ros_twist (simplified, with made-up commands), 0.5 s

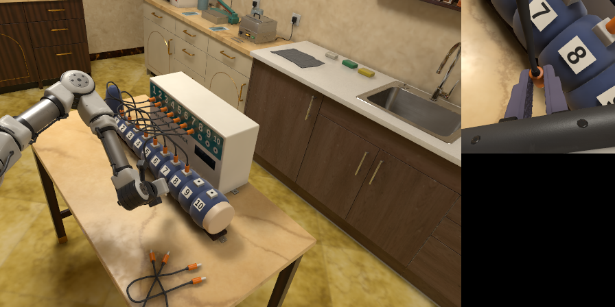R 698 -33 900, 67 45 -60, 75 -45 50, 14. Base. Camera 267 -742 1687, 58 56 -59, 75 -64 13

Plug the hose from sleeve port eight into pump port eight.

twist: {linear: {x: -0.020, y: -0.005, z: 0.111}, angular: {x: -1.16, y: -0.37, z: 0.75}}
gripper: {position: 0.000}
cmd_vel: {linear: {x: 0.000, y: 0.000}, angular: {z: 0.000}}
